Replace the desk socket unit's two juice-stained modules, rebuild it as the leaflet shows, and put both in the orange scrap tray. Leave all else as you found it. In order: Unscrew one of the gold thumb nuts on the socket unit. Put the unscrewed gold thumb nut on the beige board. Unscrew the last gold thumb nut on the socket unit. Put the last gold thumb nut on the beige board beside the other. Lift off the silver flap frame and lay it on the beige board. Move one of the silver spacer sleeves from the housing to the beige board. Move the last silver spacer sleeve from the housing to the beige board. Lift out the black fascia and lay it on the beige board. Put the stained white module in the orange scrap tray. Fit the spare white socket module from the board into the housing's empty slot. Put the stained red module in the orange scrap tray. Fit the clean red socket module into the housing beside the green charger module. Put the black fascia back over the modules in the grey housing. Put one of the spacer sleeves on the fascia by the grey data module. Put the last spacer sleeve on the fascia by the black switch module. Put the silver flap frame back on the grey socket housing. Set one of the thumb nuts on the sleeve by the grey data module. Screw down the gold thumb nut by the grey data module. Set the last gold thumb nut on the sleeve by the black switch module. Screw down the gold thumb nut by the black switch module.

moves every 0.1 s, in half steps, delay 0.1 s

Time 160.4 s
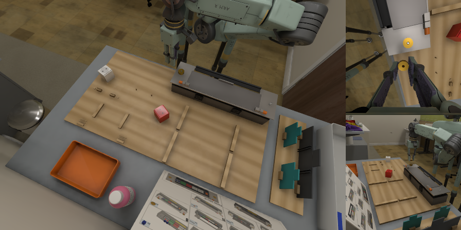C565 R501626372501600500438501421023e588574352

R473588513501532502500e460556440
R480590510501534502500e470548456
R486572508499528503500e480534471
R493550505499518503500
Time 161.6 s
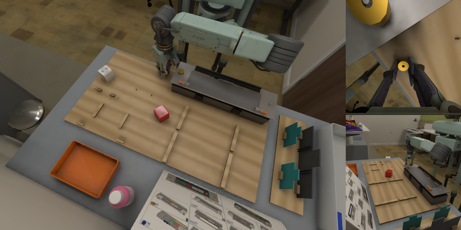C565 R496648375500600500420500440026e580585341

hold
hold
hold
hold
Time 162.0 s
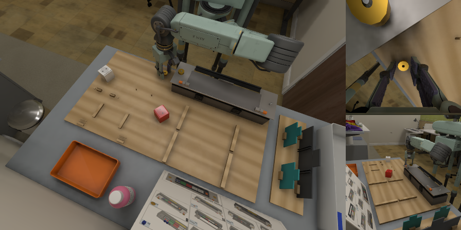C565 R496648375500600500420500440035e580585341

hold
R500488500
R500476500500502500500
R501470497500520500500
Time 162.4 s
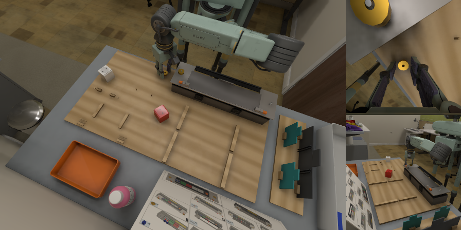C565 R496646374500600500420500441036e580585341

R501470497500540500500
R501468497500556500500e491530482
R504464499500566500500e486536480
R506462498499570498500e483536479
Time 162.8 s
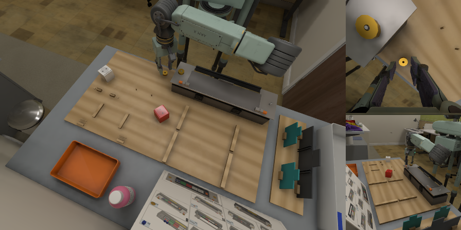C565 R496640374500600500405500468035e579588339

R503462497499570498500e478526483
R503462497499570498500e492500497
R503462497500572500500e497490503
R505462496500570500500e503484507
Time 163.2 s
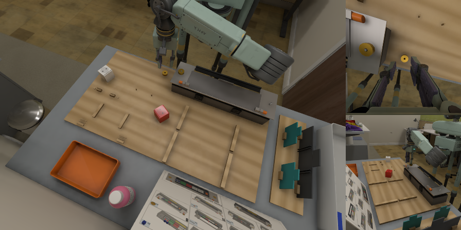C565 R497631373500600500402500519036e576592336

R507464495500568500500e498496501
R510466492499568498500e504490505
R512468491499572498500e510486509
R517468487499572498500e524478519
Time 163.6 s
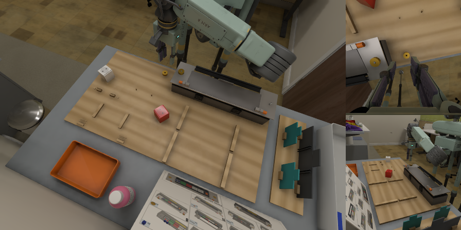C565 R499624372500600500424500565036e577591337

R518470485500570500500e526484518
R521474481500570500500e527492515
R523478481500572500500e522498513
R525482482500570500500e531496518
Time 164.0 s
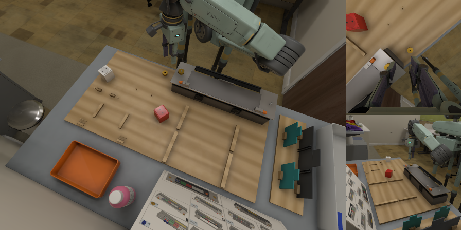C565 R503618369500600500465500594035e582588341

R524488480500570500500e538488526
R526496479499570498500e544486530
R528504477499572498500e536502521
R526512479500570500500e534512517
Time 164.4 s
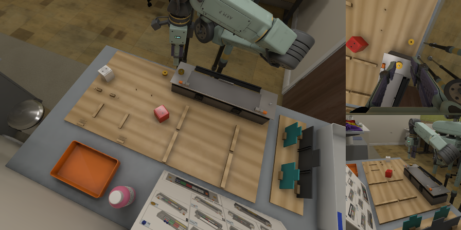C565 R508616365500600500515500599035e590586345

R523518481500566500500e536506521
R518518487500556500500e530498523
R512516491500542500500e522496519
R507514495500522500500
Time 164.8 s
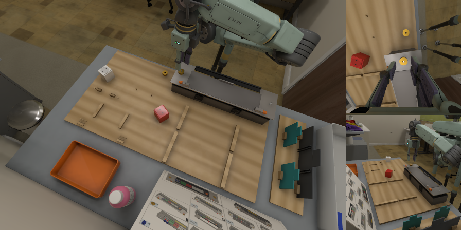C565 R512619361500600500556500583036e597588349

R501514497
R500510500
R500506500
hold
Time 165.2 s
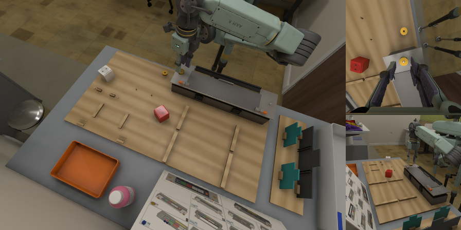C565 R513622361500600500561500579035e598588350

hold
hold
R500506500
R501514502
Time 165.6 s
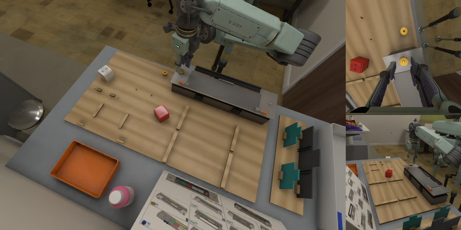C565 R513622361500600500561500579036e598588350

R501524502
R500528500
R500526500
R500518500
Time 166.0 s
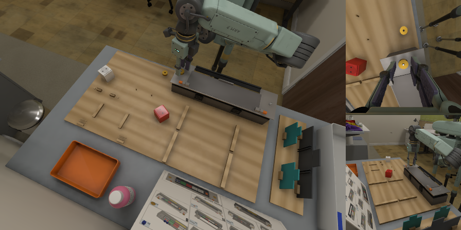C565 R513627361500600500561500579036e599591350

hold
R500504500
hold
R500500500500500500482
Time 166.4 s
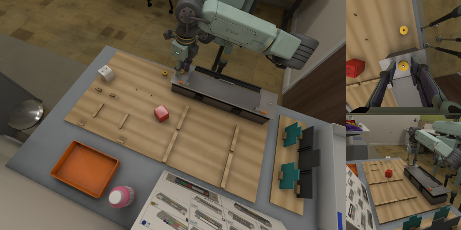C565 R513629361500600500561500579036e599592350

hold
hold
hold
hold
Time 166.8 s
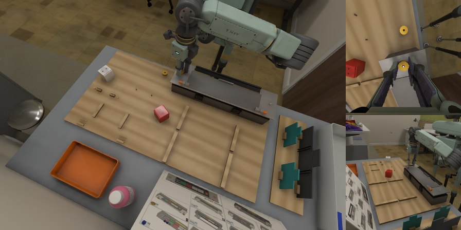C565 R513629361500600500561500579024e599592350

hold
R500500500500500500493
hold
hold
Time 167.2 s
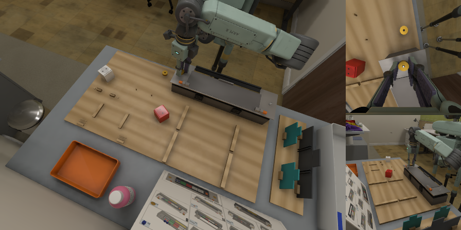C565 R513629361500600500561500579023e599592350

hold
hold
hold
R500500500500460500500
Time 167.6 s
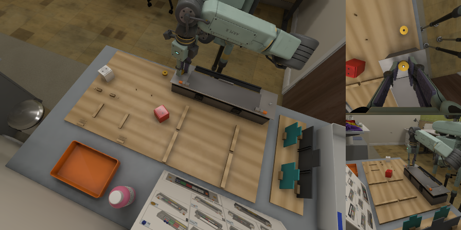C565 R513629361500600500561500579023e599592350

R500500500500418500500
R500500500500396500500
R500500500499394498500e507460529
R500500500499394498500e501488508
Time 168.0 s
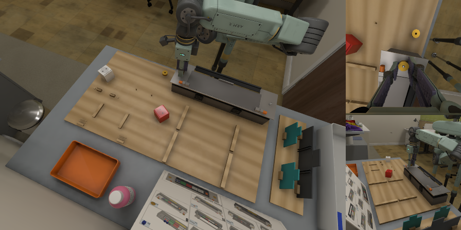C565 R513629361500600500500500600023e602582358

R500500500500398500500e499502498
R500500500500398500500e503500501
R500500500500398500500e501504497
R500500500500396500500e503500501
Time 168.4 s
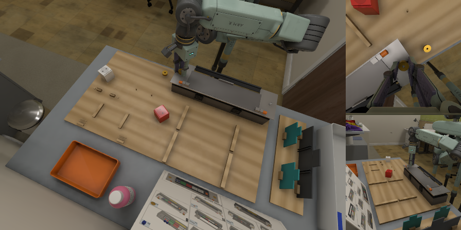C565 R513629361500600500432500573023e602582357

R500500500500396500500e501496504
R500500500500394500500e501498502
R500500500500394500500e500506496
R500500500500398500500e500504496
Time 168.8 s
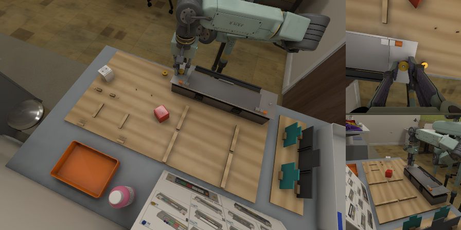C565 R513629361500600500401500516023e602581358

R500500500500396500500e502494506
R500500500500396500500e501498504
R500500500500396500500e501500502
R500500500500396500500e503476520
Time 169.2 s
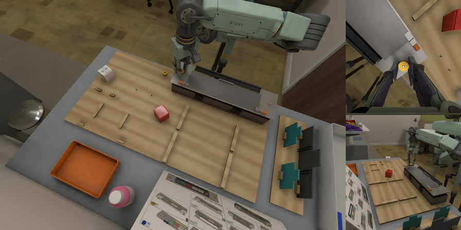C565 R513628361500600501417500444023e602581358

R500500500500404500510e506464532
R500500500500440500509
R499500498500474500500e500494506
hold
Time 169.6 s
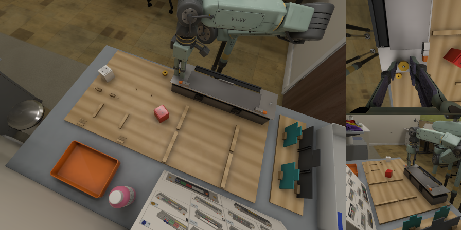C565 R513629361500600501459500409032e603576363

hold
hold
R501500502500546500500
R500500500500592500500
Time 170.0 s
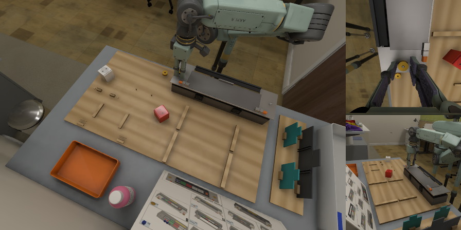C565 R513628361500600500457500410032e603577362

R498500501500610500500e481576434
R500500500500610500500e479568444
R500500500500612500500e487536471
R500502500499614498500e494510489
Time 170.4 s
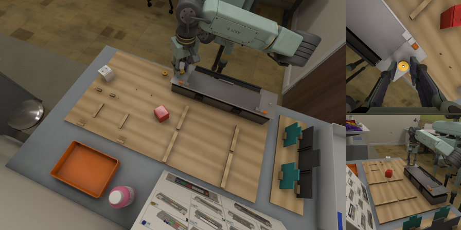C565 R513628361500600501406500467032e600590351

R500500500497614499500e497500497
R500500500500612500500e501496502
R500500500500612500500e500498500
R500500500500614500500e501498502
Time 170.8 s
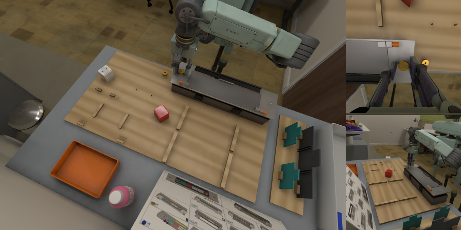C565 R513628361500600500417500555032e599591350

R500500500500612500500e497504497
R500500500500612500500e499502498
R500500500500612500500e503496503
R500500500500614500500e501496504
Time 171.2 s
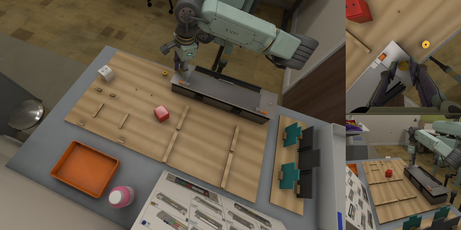C565 R513628361500600500473500596032e599592349

R500500500500612500500e500500500
R499500498500614500500e500500500
R500500500500612500500e500500500
R500500500500610500500e501498502
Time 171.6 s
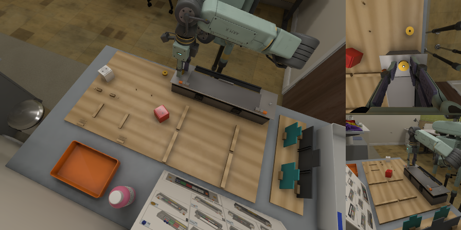C565 R513628361500600500552500586032e599591350

R500500500500610500500e499504498
R500500500500612500500e499504498
R500500500500614500500e499504498
R500500500500614500500e500500500
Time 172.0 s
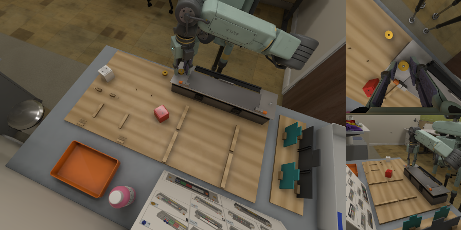C565 R513628361500600500598500521032e599592350

R500500500500610500500e501496502
R500500500500610500500e502492506
R500500500500612500500e501498502
R500500500500612500500e495510493
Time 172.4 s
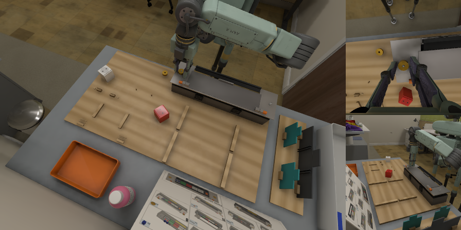C565 R513628361500600500583500444032e600591350

R500500500500612500500e494514489
R500500500500604500500e485530478
R500500500500566500500
R499502498500524500500
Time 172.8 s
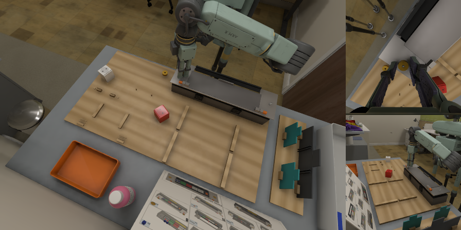C565 R513628361500600500521501402032e598595347

R500500500
R501500502500500500489
hold
R500500500
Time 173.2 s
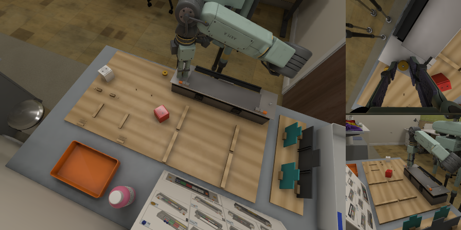C565 R513628361500600500516501401029e597597346

hold
R499500498500492500500
R499500498500454500500
R499498498498410501497e523438545
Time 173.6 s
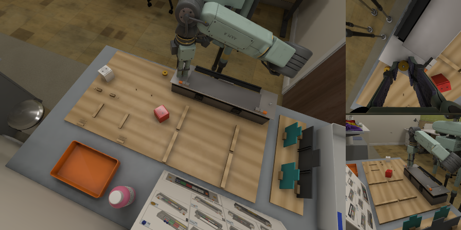C565 R513629361500600501522501402024e597597346

R499498498498390501500e528418562
R499500498500384500500e520426559
R499500498500382500500e508458533
R499500498500382500500e501488508
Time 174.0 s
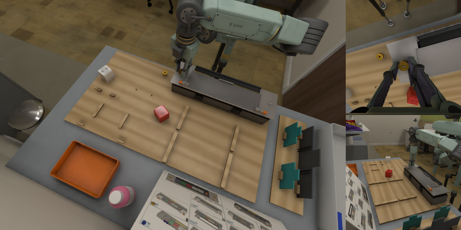C565 R513629361500600500584500446023e602583356

R499498498500382500500e499496503
R499498498500384500500e500494504
R499500498500384500500e498498501
R500500500500384500500e498504494
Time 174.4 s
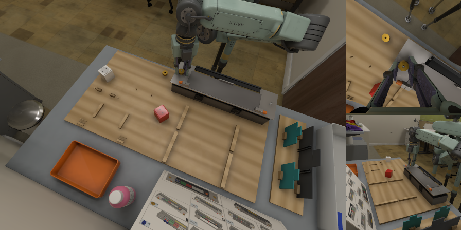C565 R513628361500600500596500527023e602581358

R500500500500386500500e498506494
R500500500500384500500e498498501
R500500500500382500500e501498502
R500500500500382500500e499502498
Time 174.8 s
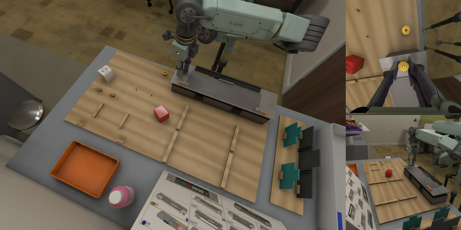C565 R513628361500600500535500594023e602581358

R500500500500386500500e499496503
R500500500500388500500e501494504
R500500500500384500500e500500500
R500500500500384500500e498506494
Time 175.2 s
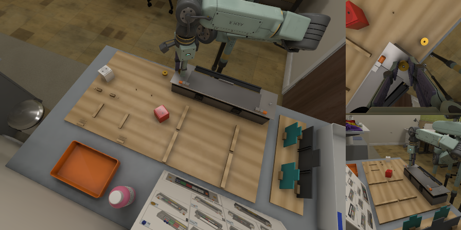C565 R513628361500600500464500593023e602581358

R500498500500386500500e500500500
R498498501500384500500e501496504
R498500501500384500500e500500500
R498500501500384500500e500504496
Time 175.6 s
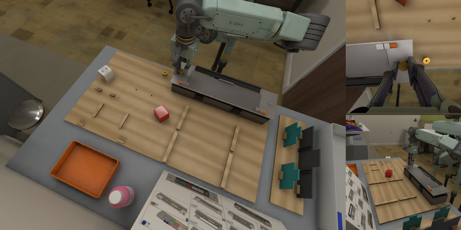C565 R513628361501600501407500536023e602581358

R498500501498386501500e501498502
R497500499498386501500e501498502
R497500499500382500500e499504496
R497498499501384502500e502490510
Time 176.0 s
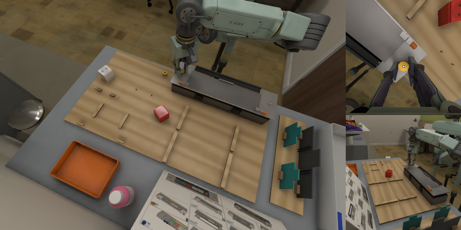C565 R513628361500600500411500455023e602581358

R497498499500386500500e506464532
R497500499500394500508e505466530
R499500498500432500500e504484516
R499500498498472501500
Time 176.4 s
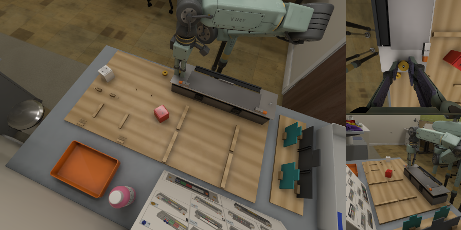C565 R513628361500600501468501405027e603577362

hold
R500498500500500500500
R500500500
hold
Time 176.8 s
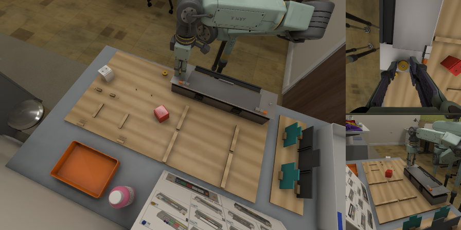C565 R513628361500600500473500404032e603576363

hold
hold
R500500500500546500500
R500500500500592500500e491564443
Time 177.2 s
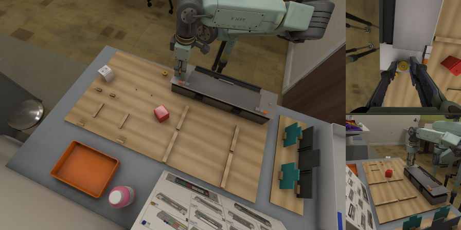C565 R513628361500600500470500405032e603576363

R500500500500612500500
R500500500500616500500
R500500500500616500500e486538469
R500500500499614498500e493512488
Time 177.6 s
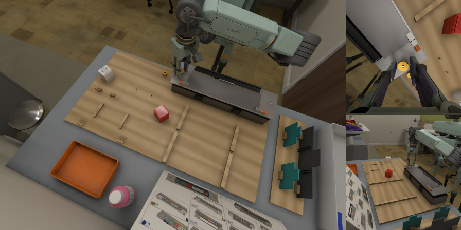C565 R513628361499600501410500456032e600590351

R500500500499616498500e497500497
R500500500500616500500e500500500
R500500500500616500500e502492506
R501500502500616500500e503498501
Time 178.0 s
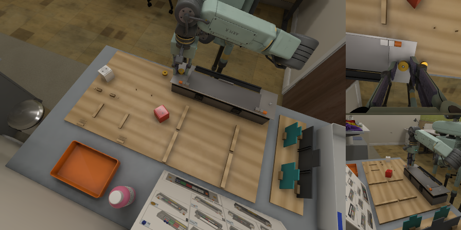C565 R513628361500600500407500537032e599592349

R500500500500614500500e501498502
R500500500500616500500e503496503
R500500500500616500500e499502498
R500500500500616500500e501504497
